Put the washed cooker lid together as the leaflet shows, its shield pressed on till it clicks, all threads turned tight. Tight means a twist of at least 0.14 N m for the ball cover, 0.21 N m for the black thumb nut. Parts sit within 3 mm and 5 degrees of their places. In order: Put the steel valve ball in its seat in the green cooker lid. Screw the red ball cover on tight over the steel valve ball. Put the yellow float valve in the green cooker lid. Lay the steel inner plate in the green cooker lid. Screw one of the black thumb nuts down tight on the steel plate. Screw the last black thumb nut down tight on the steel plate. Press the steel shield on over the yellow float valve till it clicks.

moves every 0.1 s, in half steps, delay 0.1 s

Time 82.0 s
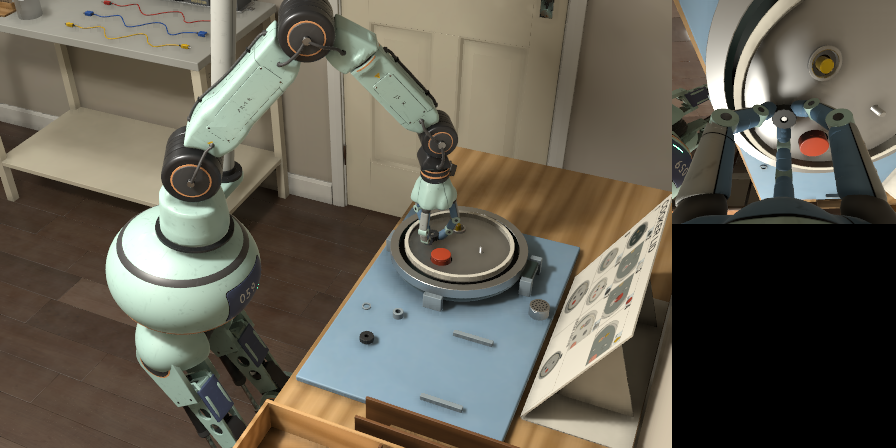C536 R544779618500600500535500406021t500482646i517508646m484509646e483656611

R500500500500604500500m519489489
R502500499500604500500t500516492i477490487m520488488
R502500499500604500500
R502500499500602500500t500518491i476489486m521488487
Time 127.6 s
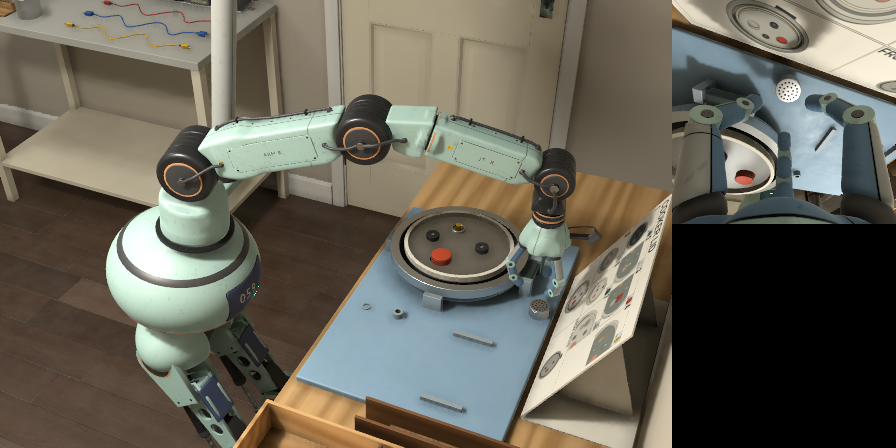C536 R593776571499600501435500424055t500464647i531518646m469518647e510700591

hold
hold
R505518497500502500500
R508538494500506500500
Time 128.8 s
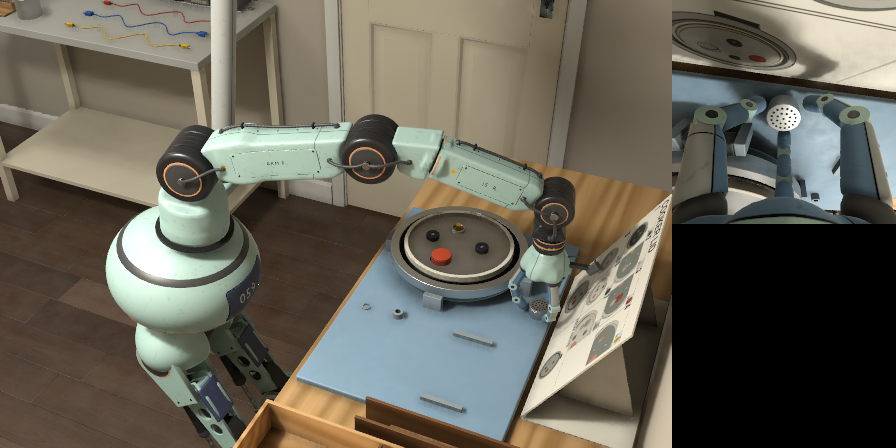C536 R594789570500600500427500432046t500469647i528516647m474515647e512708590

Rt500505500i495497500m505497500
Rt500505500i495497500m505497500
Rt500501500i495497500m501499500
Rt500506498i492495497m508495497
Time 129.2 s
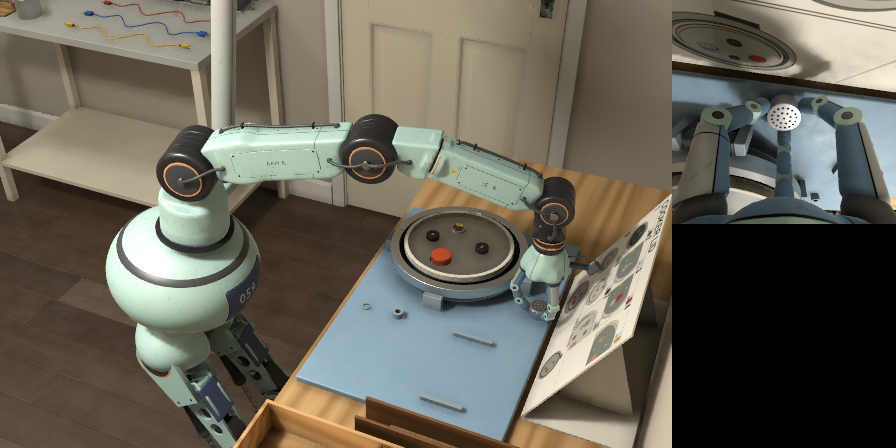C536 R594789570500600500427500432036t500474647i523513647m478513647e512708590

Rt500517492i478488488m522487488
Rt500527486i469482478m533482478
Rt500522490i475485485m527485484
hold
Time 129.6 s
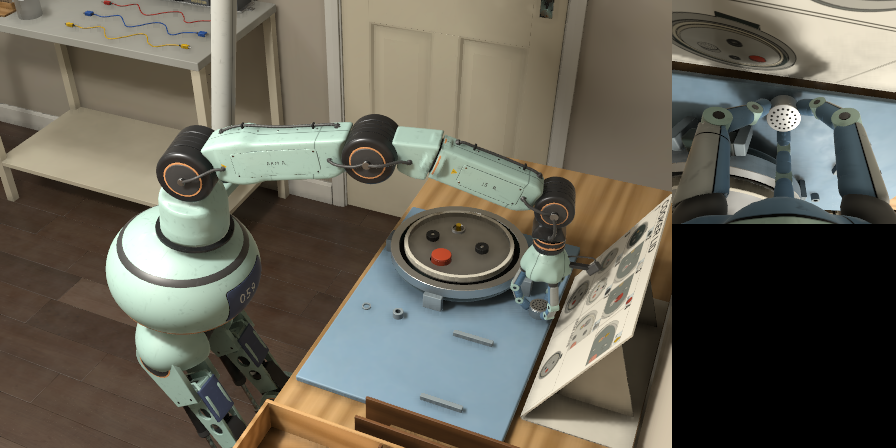C536 R594789570500600500427500432032t500476646i520512646m479512646e512708590

Rt500520491
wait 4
R500502500
hold
hold
hold
R499478503
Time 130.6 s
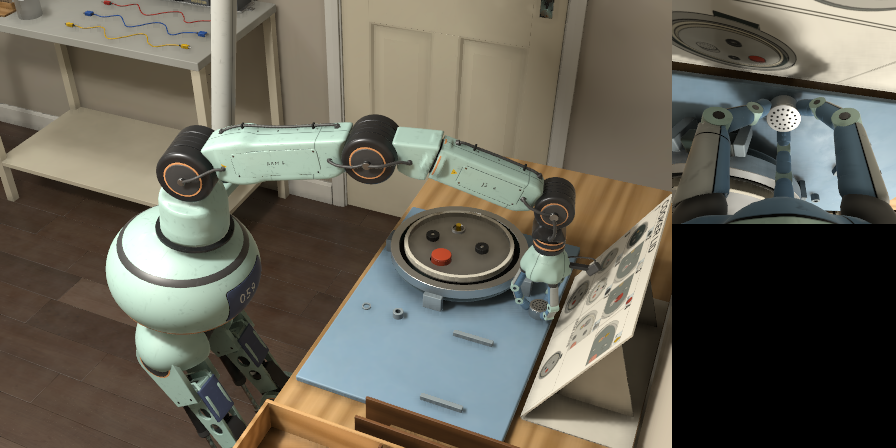C536 R594789570500600500427500432032t500475646i520512646m479512646e512708590

R497452504501502502500
R490424516501504502500
R478410533502506504500
R458424561503508505500t500522490i475484485m528485483
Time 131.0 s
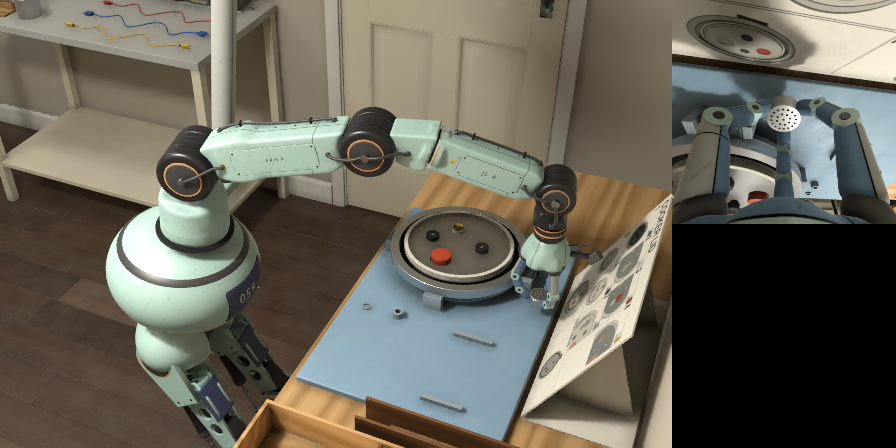C536 R593777573499600500425499434032t500475646i520512646m479512646e509697592

R442454586503508505500t500523489i473483483m530484481
R433478600504508507500t500525487i472482481m531483479
R431492605504510507500t500527485i469481478m534481476
R430500603504510507500t500528485i467480477m535480475
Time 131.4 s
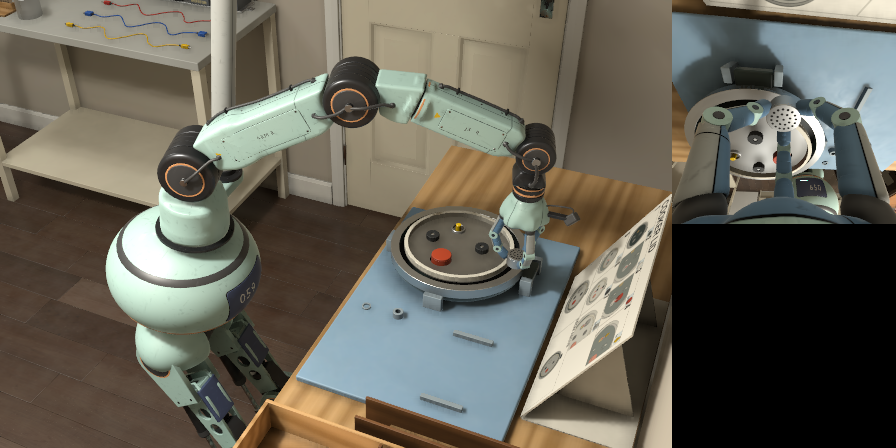C536 R580768591495600502421498438032t500476646i521512646m479512646e500676601

R430500603504510507500i467480476
R429498606504510507500
R433500600504508507500
R441502589503508505500
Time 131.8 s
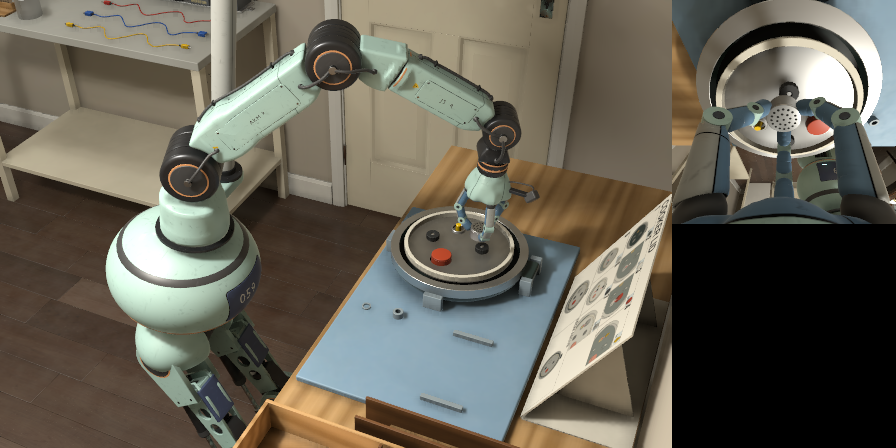C536 R564768614491600504417495445032t500476646i521512646m479512646e492665610

R451506573503508505500
R467514550503508505500
R482520527
R494514510502502504500
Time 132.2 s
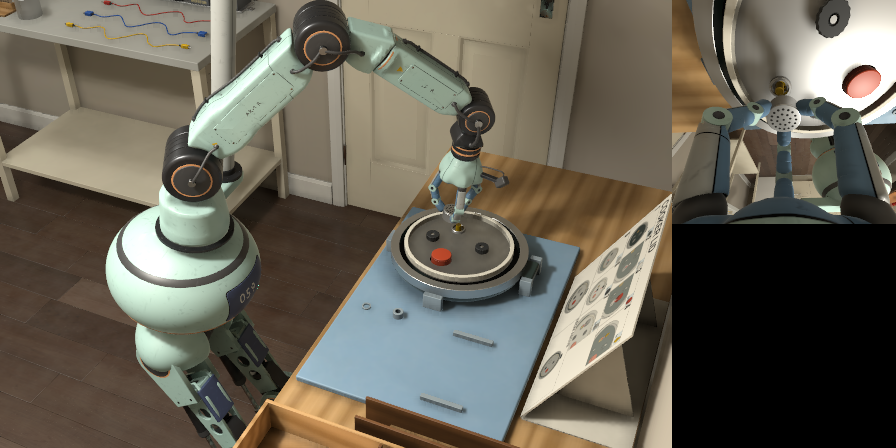C536 R555771628488599506414493449032t500476646i521512646m479512646e490662614

hold
hold
R500500500
R502500499
R511500495
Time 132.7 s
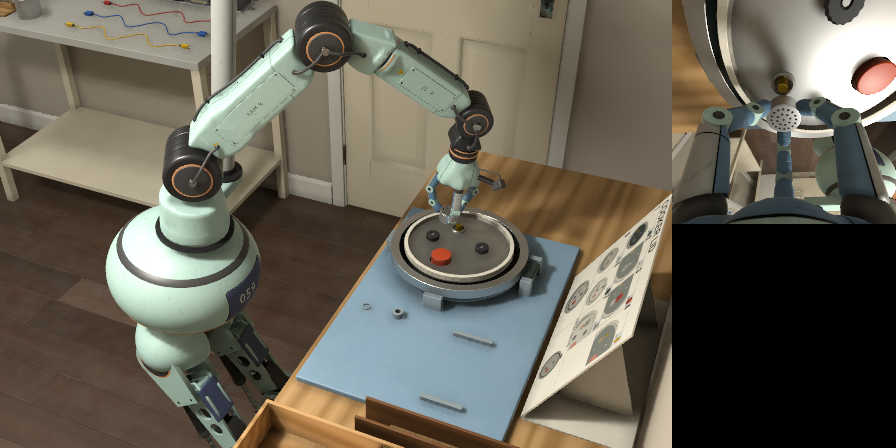C536 R554772628487599507414492450032t500476646i521512646m479512646e490663615

R519500489
R524504486
R526510485
R519514489
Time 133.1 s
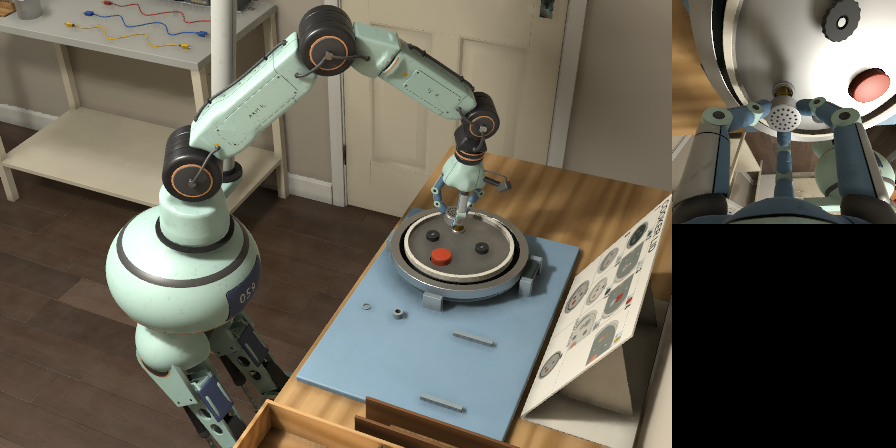C536 R558772626487599507414492449032t500476646i521512646m479512646e494666614

R510516493
R504514498
R500510500
R499506503
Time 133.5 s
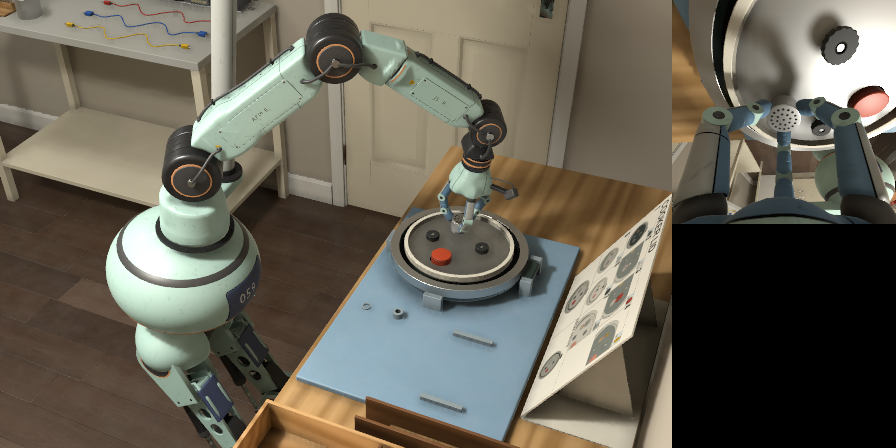C536 R561775625487599507414492449032t500476646i521512646m479512646e495668613

R495502504499500498500
R493500504
R493500504498500496500
R495502503495500489500
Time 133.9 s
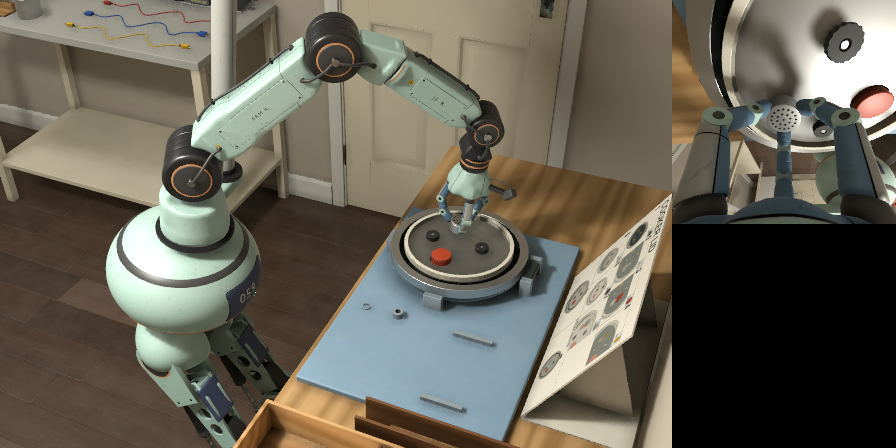C536 R560776625488599506414493450032t500476646i521512646m479512646e494667614

R495502503492500484500
R495502503493500486500
R499502503493500490500
R501504502
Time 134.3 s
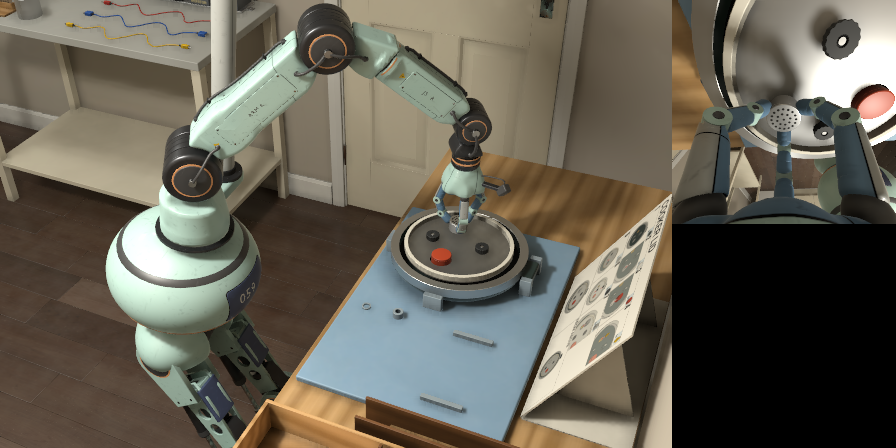C536 R559777625498600501414499450032t500476646i521511646m480512646e491663615

R500504500499500498500
hold
hold
R500506500
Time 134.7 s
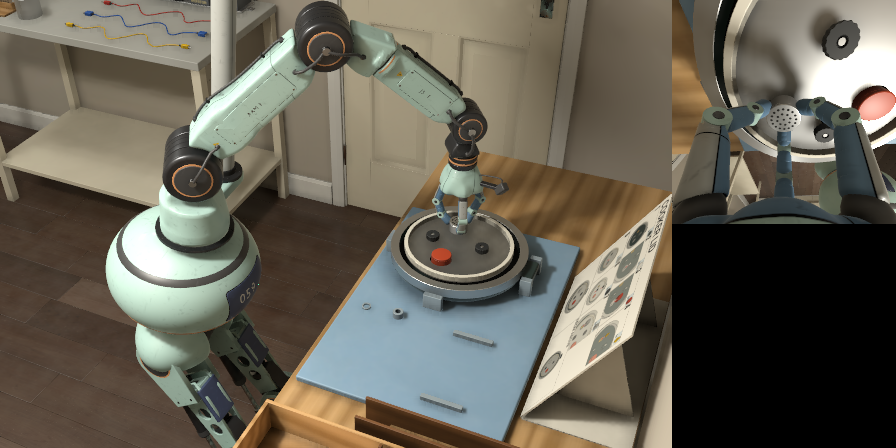C536 R559777626500600500414500450032t500476646i521512646m480512646e491663615

R500510500
R500514500
R500516500
R500520500
R500522500
hold
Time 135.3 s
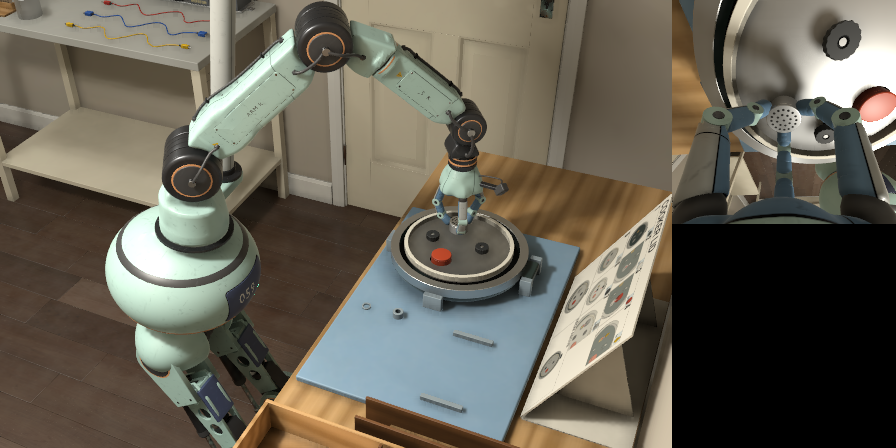C536 R559777626500600500414501450031t500476646i521512645m480512646e491663615

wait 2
R500514500
R500508500
R500504500
R500500500
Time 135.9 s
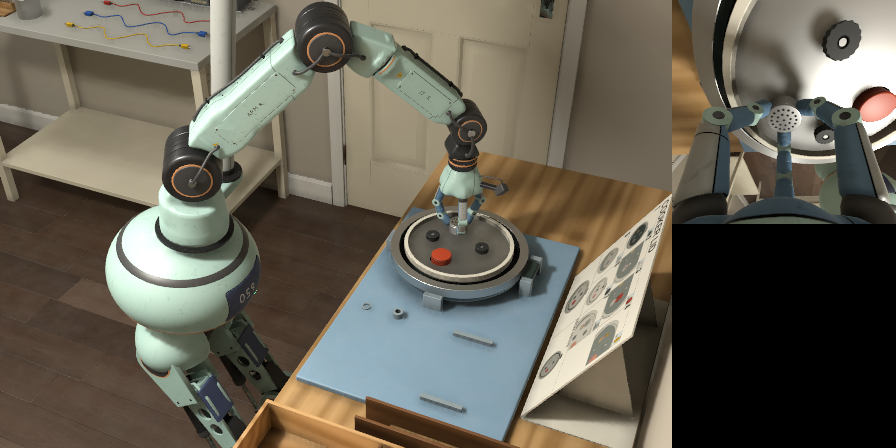C536 R559777626500600500414500450031t500476645i521512646m480512646e491663615

R500498500
hold
R500498500
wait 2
R500500500t500515494i481489491m519489491
Rt500499500i499500500m501500500
R500498500t500498500i502501500m499501500
R500494500t500496500i503502500m497502500
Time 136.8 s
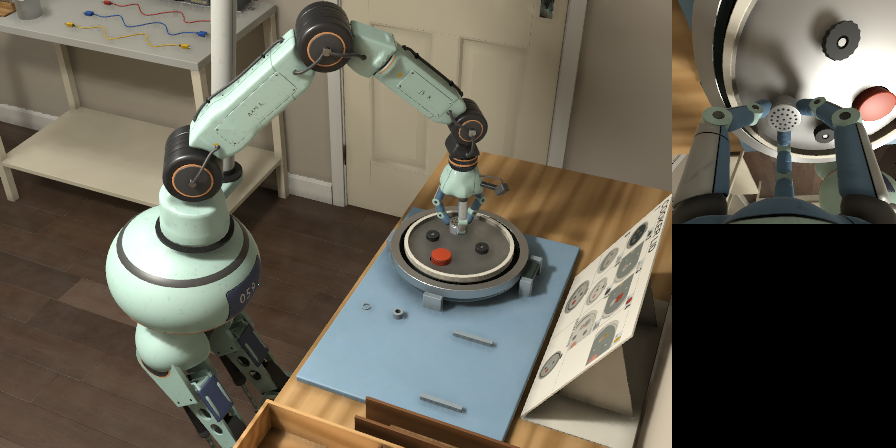C536 R559777625500600500414500450035t500474646i522513647m478513647e491663615

R500478500t500491500i508505500m491505500
R500458500t500498500i502501500m497502500
R493434504t500488500i511506500m489506500
R486414507t500479500i519511500m481511500
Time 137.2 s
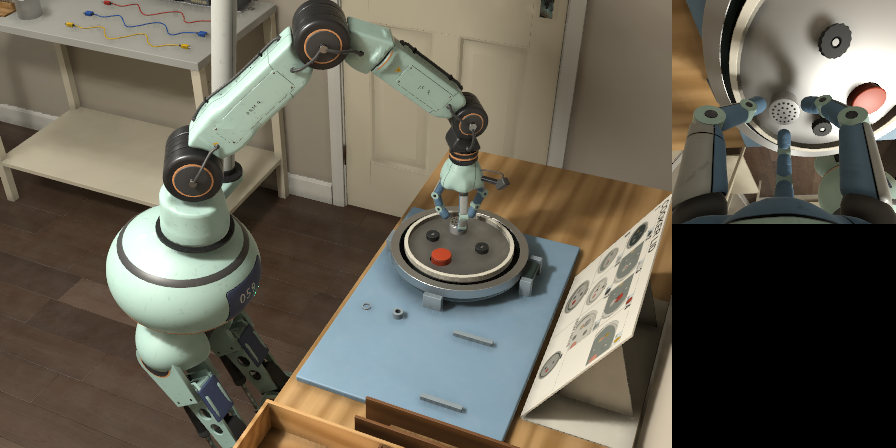C536 R559771626500600500414500450047t500468646i527516647m472516647e487659615

R473418513t500470500i527515500m474515500
R462434519i521512500
R467458519t500488500
R475476512
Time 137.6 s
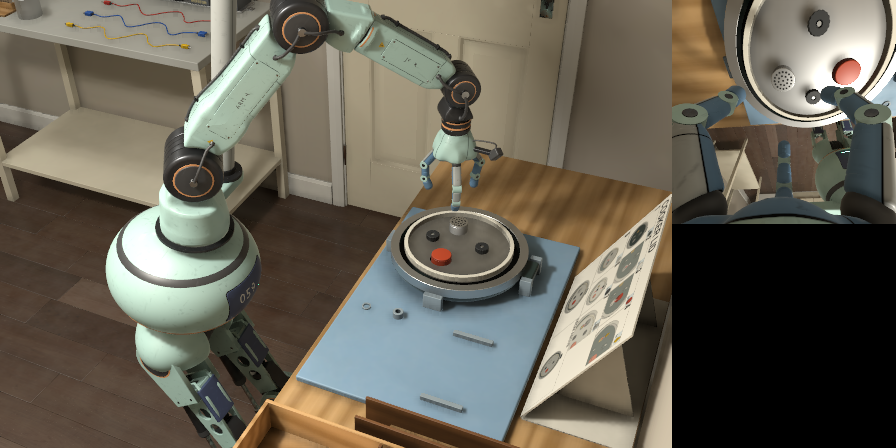C536 R553754629500600500414500450104t500439646i552530647m448530647e477651615

R487490506
hold
hold
hold
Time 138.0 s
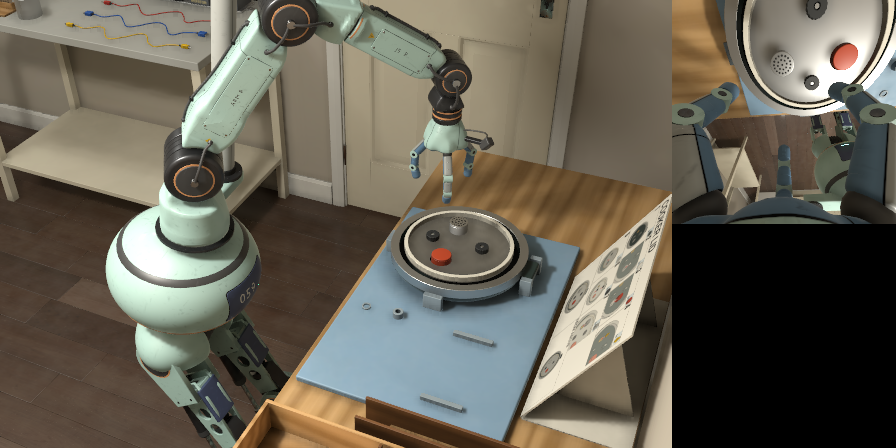C536 R550752630500600500414500450109t500437647i554531647m446531647e475650615

hold
hold
hold
hold
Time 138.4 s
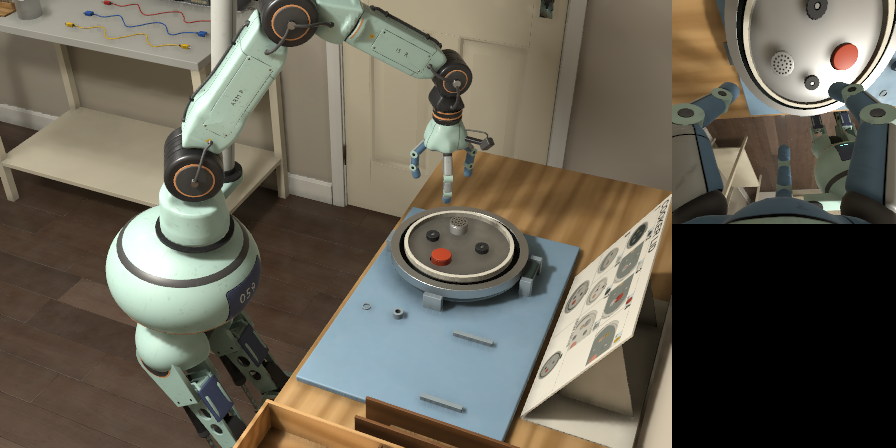C536 R550752630500600500414500450109t500437647i554531647m446531647e475650615

hold
hold
hold
hold
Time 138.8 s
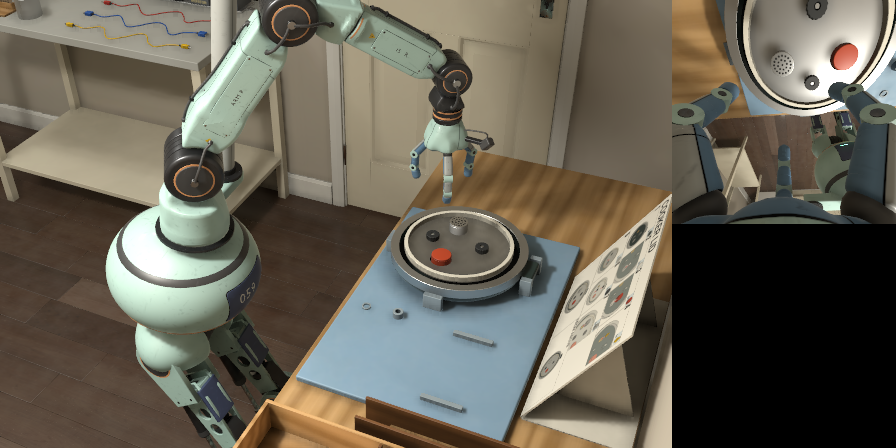C536 R550752630500600500414500450109t500437647i554531647m446531647e475650615

done
